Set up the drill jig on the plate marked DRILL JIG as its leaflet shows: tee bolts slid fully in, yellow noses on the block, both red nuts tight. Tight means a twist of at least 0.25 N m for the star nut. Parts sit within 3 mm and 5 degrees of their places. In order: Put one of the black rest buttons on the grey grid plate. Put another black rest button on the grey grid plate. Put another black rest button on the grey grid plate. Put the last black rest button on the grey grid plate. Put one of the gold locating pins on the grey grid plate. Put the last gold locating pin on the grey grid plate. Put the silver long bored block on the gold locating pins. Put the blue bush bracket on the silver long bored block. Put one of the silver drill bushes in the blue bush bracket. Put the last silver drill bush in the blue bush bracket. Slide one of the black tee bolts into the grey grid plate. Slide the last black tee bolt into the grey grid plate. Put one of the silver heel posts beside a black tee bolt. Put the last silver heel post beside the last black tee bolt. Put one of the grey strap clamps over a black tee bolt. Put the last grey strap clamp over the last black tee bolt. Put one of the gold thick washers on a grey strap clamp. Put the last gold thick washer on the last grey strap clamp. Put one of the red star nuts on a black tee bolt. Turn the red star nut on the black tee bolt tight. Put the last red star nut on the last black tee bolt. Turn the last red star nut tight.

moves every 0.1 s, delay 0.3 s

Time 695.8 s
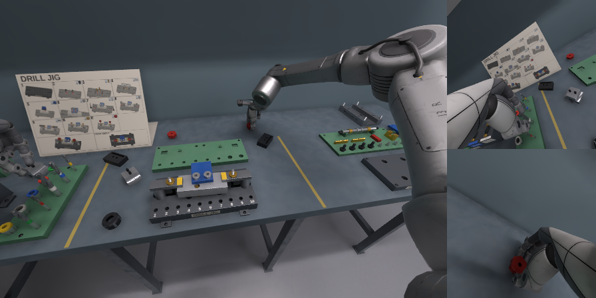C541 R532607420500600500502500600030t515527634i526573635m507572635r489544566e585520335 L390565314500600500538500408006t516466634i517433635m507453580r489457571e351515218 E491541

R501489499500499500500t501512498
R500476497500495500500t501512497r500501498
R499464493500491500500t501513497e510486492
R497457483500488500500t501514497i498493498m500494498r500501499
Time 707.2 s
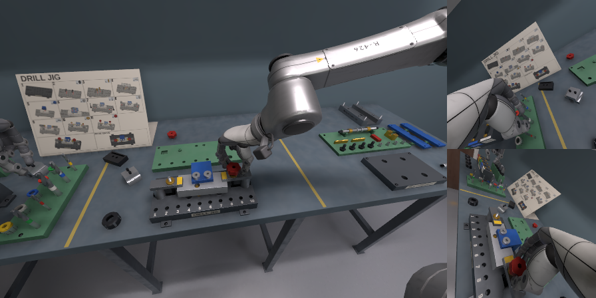C541 R506583331500600501422499563034t514521634i526573636m507570636r489544571e607501316 L390565315500600500538500408006t516466634i517433635m507453580r489457571e351515218 E491541

R501500498t500508499i499496499m500497499r500500497
Rt500507499r500500497
Rt500507499r500500497
Rt500507499r500500497
R501500499500506500500t500507499r500501497
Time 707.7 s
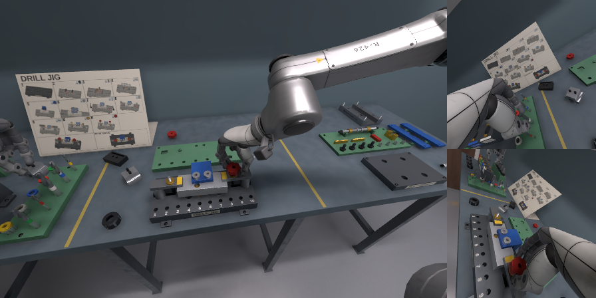C541 R506583331500600501422500562031t514524634i525572635m506571635r489544568e607502316 L390565315500600500538500408006t516466634i517433635m507453580r489457571e351515218 E491541

R501500499499517500500t500507499r500501497
R501500499499531500500t500508499r500501497
R501500499500545500500t500509499i500495499m500496499e455480516
R501500499500555499500t500510498i499494499m500495499r500501498
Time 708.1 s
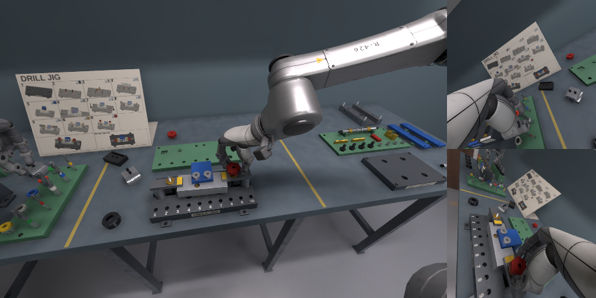C541 R506583331500600500426500567031t514524634i525572635m506571635r489544564e605500317 L390565315500600500538500408006t516466634i517433635m507453580r489457571e351515218 E491541

R500500499501559499500t500511498e428482521
R500500498501559499500t499511498r500502499
R501500498501559498500t499511498e435494514
R502500498500558498500t499510498m500495498
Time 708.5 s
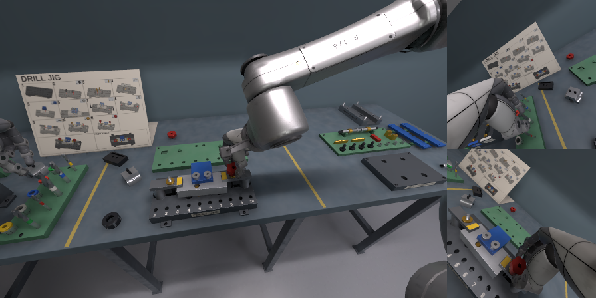C541 R506584331499600498484501599031t514524634i526571635m507570635r489545561e584493324 L390565315500600500538500408006t516466634i517433635m507453580r489457571e351515218 E491541

R501500497500559499500t499510498e455506509
R501500497500559499500t499510498
R500500498500559499500t499511498
R500500498499559500500t499511498e487515509
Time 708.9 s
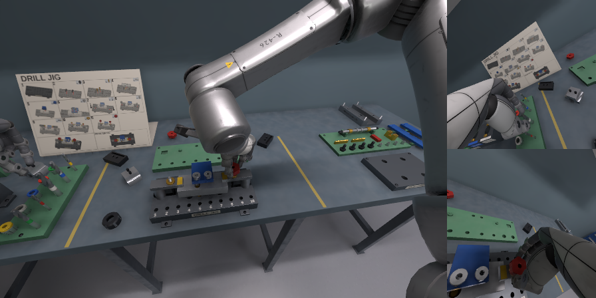C541 R507584331499600500564501577031t514524634i525571635m507570635r489547560e562493328 L390565315500600500538500408006t516466634i517433635m507453580r489457571e351515218 E491541

R500500499499558500500t499510498
R501500499499559500500t499510498
R501500499499559500500t499511498e513514507
R500500499500559501500t499511498
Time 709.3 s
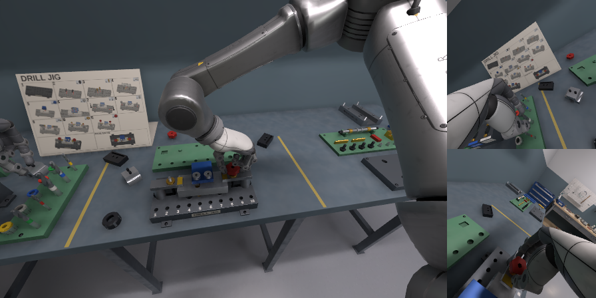C541 R507584330500600501600500501031t514524634i525571635m507570635r489547560e556498331 L390565314500600500538500408006t516466634i517433635m507453580r489457571e351515218 E491541

R500500499500559501500t498511498
R501500500500558501500t498511498e535507499
R501500500499558501500t498511498
R501500500500559501500t498511498
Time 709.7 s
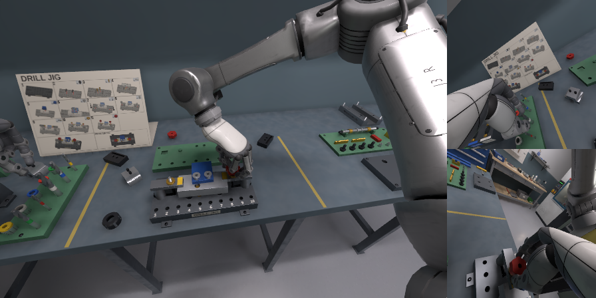C541 R506584330501600501574500433031t514524634i525571635m507570635r489547560e561502333 L390565314500600500538500408006t516466634i517433635m507453580r489457571e351515218 E491541

R501500500500559502500t498511498e548499487
R501500500500559502500t498511498
R501500500500559502500t498511498
R502499500500554502500t499506499i500497499m500498499
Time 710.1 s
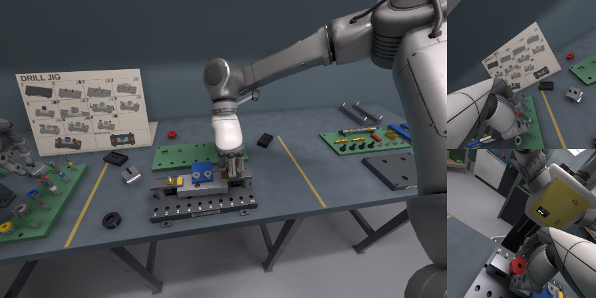C541 R506584330502600501488501401031t514524634i525571635m507570635r489547560e582503330 L390565314500600500538500408006t516466634i517433635m507453580r489457571e351515218 E491541

R502499500500543502500t500501500i500499500m500499500
R501499500500528502500t500499500i500501500m500501500
R501500500500513501500
R501500500500504501500t500499500i500502500m500501500
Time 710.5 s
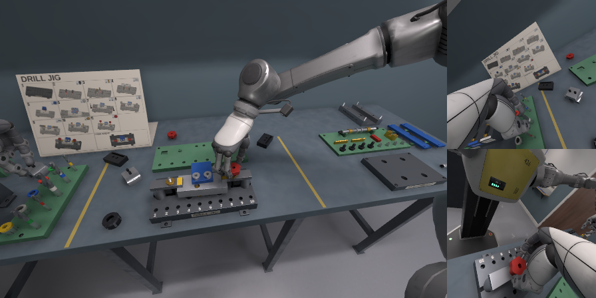C541 R506584330502600500425501434031t514524634i525571635m507570635r489547560e595500323 L390565314500600500538500408006t516466634i517433635m507453580r489457571e351515218 E491541

Ri500502500m500501500
R501499499t499496500i500505500m500505500
Rt499494500i500509500m500510500r500498505
Rt499496500r500497507
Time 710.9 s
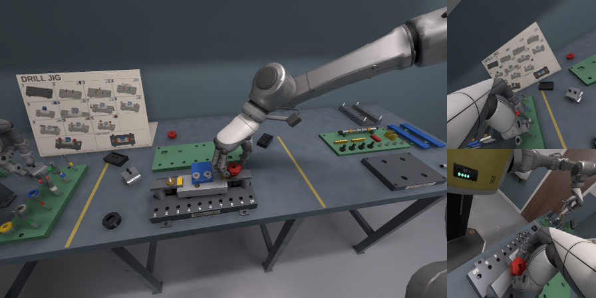C541 R506584330501600500411500455034t514522634i526573635m507572635r489547560e600499319 L390565315500600500538500408006t516466634i517433635m507453580r489457571e351515218 E491541

Rt500499500r500497507
R501499500t500502500r500499506
hold
R501499499r500500503
